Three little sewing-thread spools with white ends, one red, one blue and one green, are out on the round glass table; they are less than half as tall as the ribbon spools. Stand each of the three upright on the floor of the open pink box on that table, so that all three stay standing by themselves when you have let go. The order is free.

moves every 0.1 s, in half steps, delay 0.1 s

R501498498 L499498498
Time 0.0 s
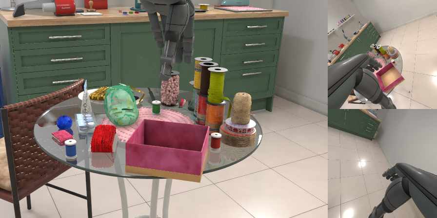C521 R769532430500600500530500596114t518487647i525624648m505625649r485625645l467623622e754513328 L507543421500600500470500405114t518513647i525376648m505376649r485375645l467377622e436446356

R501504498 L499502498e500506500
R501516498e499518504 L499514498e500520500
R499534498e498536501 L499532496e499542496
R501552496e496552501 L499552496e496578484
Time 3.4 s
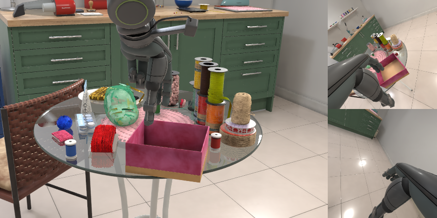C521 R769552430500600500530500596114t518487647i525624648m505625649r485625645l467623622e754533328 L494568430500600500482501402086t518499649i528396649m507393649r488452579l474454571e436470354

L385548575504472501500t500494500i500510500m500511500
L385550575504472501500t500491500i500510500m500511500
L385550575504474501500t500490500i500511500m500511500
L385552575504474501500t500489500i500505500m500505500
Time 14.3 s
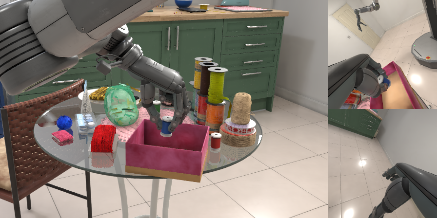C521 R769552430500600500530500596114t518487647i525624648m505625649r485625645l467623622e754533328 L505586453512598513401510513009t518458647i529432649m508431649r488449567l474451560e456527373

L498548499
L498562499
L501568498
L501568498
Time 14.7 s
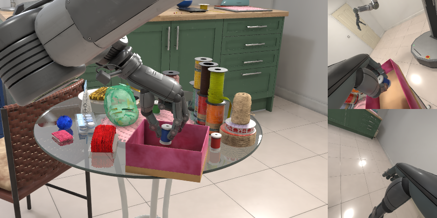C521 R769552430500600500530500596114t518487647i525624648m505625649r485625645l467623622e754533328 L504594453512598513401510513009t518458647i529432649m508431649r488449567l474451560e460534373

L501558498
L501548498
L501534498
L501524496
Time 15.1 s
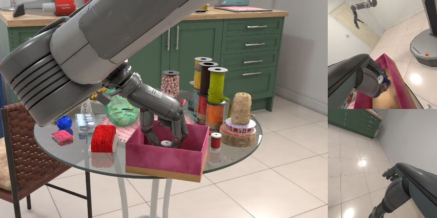C521 R769552430500600500530500596114t518487647i525624648m505625649r485625645l467623622e754533328 L504604453512598513401511513009t518458647i529432649m508431649r488449567l474451560e465539373

hold
L501506498
hold
hold
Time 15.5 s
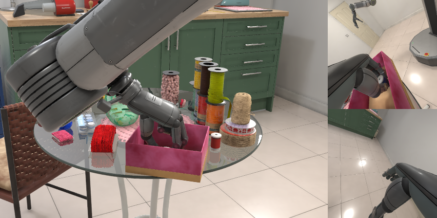C521 R769552430500600500530500596114t518487647i525624648m505625649r485625645l467623622e754533328 L504607453512598513401510513009t518458647i529432649m508431649r488449567l474451560e466540373

hold
hold
hold
L499500498
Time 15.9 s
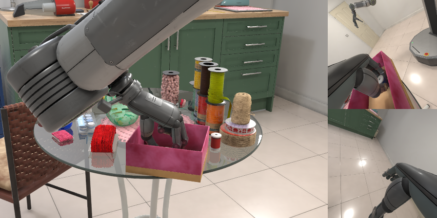C521 R769552430500600500530500596114t518487647i525624648m505625649r485625645l467623622e754533328 L504607453512598513401510513009t518458647i529432649m508431648r488449567l474451560e466540373

hold
hold
hold
L501498498t501495499i499502499m500502499
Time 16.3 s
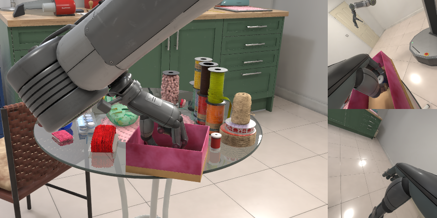C521 R769552430500600500530500596114t518487647i525624648m505625649r485625645l467623622e754533328 L504607453512598513401510513008t518458647i529432649m508432648r488449567l474451560e466540373

Lt500499500i500500501m500500501
L501496498t500501500i500499500m500499500
L500494500m500499500
Lt500501499i500499499m500499499
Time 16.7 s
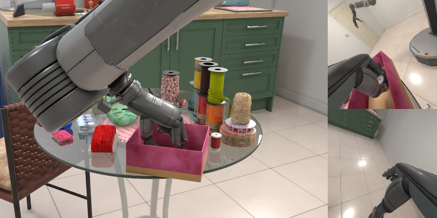C521 R769552430500600500530500596114t518487647i525624648m505625649r485625645l467623622e754533328 L504607453512598513401510513011t518460648i529431649m508430649r488449567l474451560e465540373

L501492498t500501500i500499500m500498500
L501490498t500505500i500494500m500494500r500500501l500500501
L499486498t500508500i500491500m500491500r500502505l500501502
L501474498500502500500t500511500i500489500m500489500r500501504l501502506
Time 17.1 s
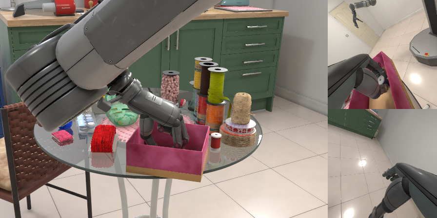C521 R769552430500600500530500596114t518487647i525624648m505625649r485625645l467623622e754533328 L504606453512598513401510513019t518463648i529427649m508426648r488450568l474451561e465539373

L502462501i500491500m500491500r500502508l501501504
L505444503502508501500m500495501l501501506
L512434509504512501500t500502500r500501505l500501505
L522434518506520502500l501502503
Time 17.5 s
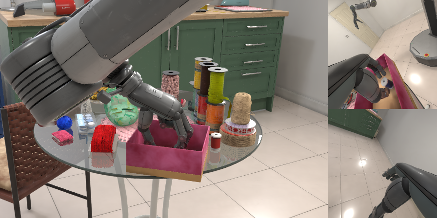C521 R769552430500600500530500596114t518487647i525624648m505625649r485625645l467623622e754533328 L505599453512598513402510515039t518472648i529416649m508416649r489452576l475453568e462536374

L536440528506528502500r500500502l500500502
L555450543508536502500l500500501
L570458556510542503500
L581468563512544503500
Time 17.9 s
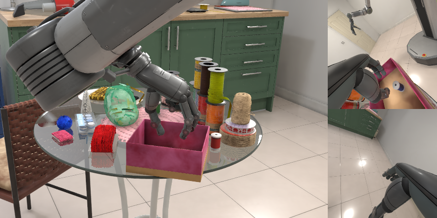C521 R769552430500600500530500596114t518487647i525624648m505625649r485625645l467623622e754533328 L510591457513598514404508528039t518473648i529416649m508415649r489452578l475454570e465535380

L585476564512546503500
L584486559512546503500
L578496556512546503500
L570506548510544503500
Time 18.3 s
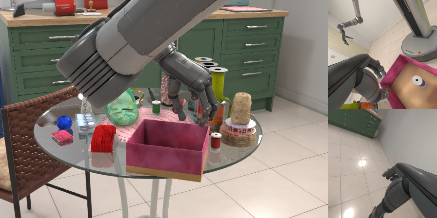C521 R769552430500600500530500596114t518487647i525624648m505625649r485625645l467623622e754533328 L523587468516597517415505552039t518473648i529416649m508415649r489452579l474454571e479539395

L560516541510540503500
L548524531508534502500
L536532522508528502500
L524532512506520502500
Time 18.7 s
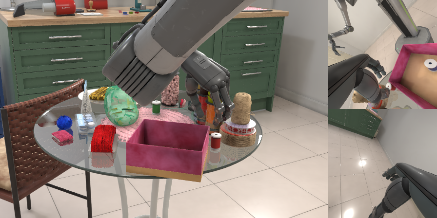C521 R770552430500600500530500596114t518487647i525624648m505625649r485625645l467623622e754533328 L534590476519596518430500572039t518473648i529416649m508415649r489452579l474454571e496542408

L513528506504512501500
L506520502
hold
L500504500
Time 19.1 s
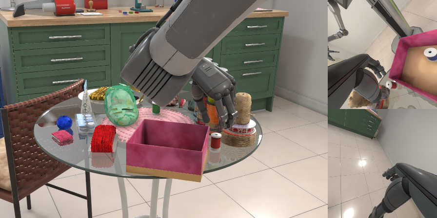C521 R770552430500600500530500596114t518487647i525624648m505625649r485625645l467623622e754533328 L536595477520596519435499576039t518473648i529416649m508415649r489452579l474454571e499543409

hold
hold
hold
L505512503
L510526509
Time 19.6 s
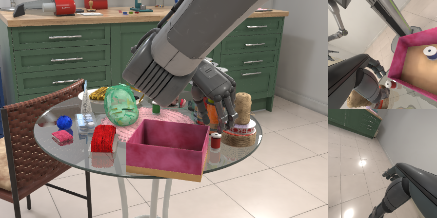C521 R770552430500600500530500596114t518487647i525624648m505625649r485625645l467623622e754533328 L536595478520596519435498576039t518473648i529416649m508415649r489452579l474454571e500543410

L512542509
L507550506
L502546501
L501536498
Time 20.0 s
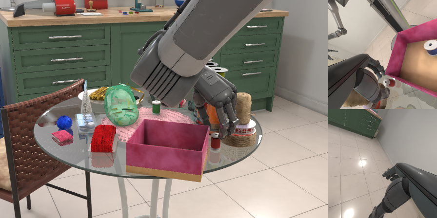C521 R770552430500600500530500596114t518487647i525624648m505625649r485625645l467623622e754533328 L538601479520596519435499576039t518473648i529416649m508415649r489452579l474454571e504544411

L501520498
L499510498
hold
hold
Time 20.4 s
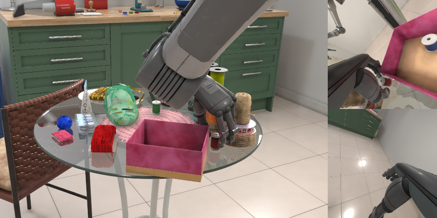C521 R769552430500600500530500596114t518487647i525624648m505625649r485625645l467623622e754533328 L538606479520596519435498576039t518473648i529416649m508415649r489452579l474454571e505545411

hold
L501502498t500499501m500502500
Lt500496501i500503501m500506500
L501504498t500495500
Lt500494500i500505500m500506500
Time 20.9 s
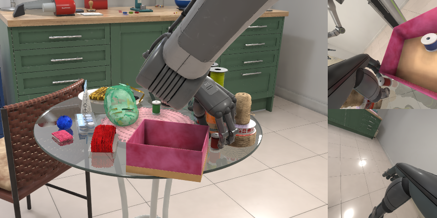C521 R770552430500600500530500596114t518487647i525624648m505625649r485625645l467623622e754533328 L538607479520596519435498576034t518471648i529417649m508419649r489452579l474454571e506545411

L499502498t500494500i500507500m500506500
L499502498t500495500i500506500m500506500
Lt500495500i500506500m500506500
L501502498t500495500i500507500m500506500
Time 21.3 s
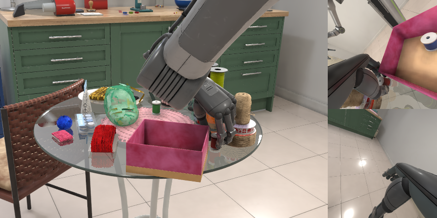C521 R770552430500600500530500596114t518487647i525624648m505625649r485625645l467623622e754533328 L538607479520596519435498576020t518464648i529425650m508427649r489452579l474454571e506545411

L501500498t500495500i500506500m500506500
L501498498t500494500i499507500m500506500
L499494498t500499499i499507499m500501499
L499492498t500496499i499502499m500503499
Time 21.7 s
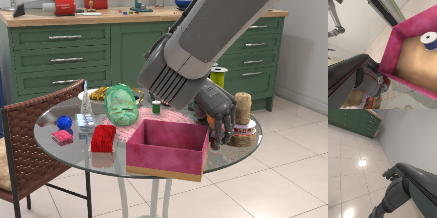C521 R770552430500600500530500596114t518487647i525624648m505625649r485625645l467623622e754533328 L538607479520596519435498576010t518460649i528432650m508432650r489452579l474454571e506545411

L499482498t501491497i499502498m500504497r500500498l501500499
L499470498t501489497i499503499m499505498r500500496l501499497
L499448498500496500500
L501428498500492500500i499505499r500500496l501500497
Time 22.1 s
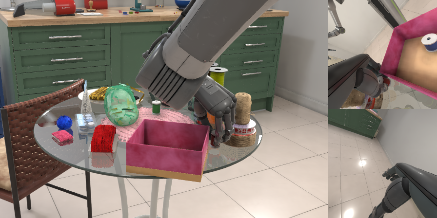C521 R770552430500600500530500596114t518487647i525624648m505625649r485625645l467623622e754533328 L538605479520596519435498576009t518459648i528432650m507432650r489452576l475453568e504545411

L501416498500486500500i499505498m500505498r500500497l500500497
L499414498498478499500r499500497
L495420497499468498500t501490497i499506498m500505498r499500497l500499497
L491428496499462498500t501489497i499506498m500506498r500499497
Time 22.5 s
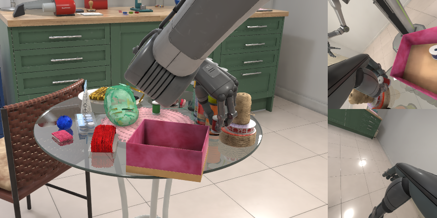C521 R770552430500600500530500596114t518487647i525624648m505625649r485625645l467623622e754533328 L538592479518596520429498570008t518459648i528432650m507433649r488452572l475453565e498542409

L484442492497458497500m500506497r500499497l500499497
L476456489497454497500r500499497
L465466484497452497500r500499498l500499498
L458476481497452497500
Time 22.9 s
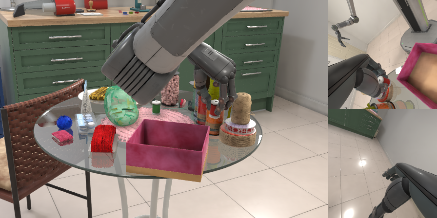C521 R770552430500600500530500596114t518487647i525624648m505625649r485625645l467623622e754533328 L536584479514596523416499554008t518458648i528432650m508433649r488452568l474452562e490541405

L447482474499454498500r499498499l500499499
L440488470499454498500
L429492465499454498500
L423496461499452498500
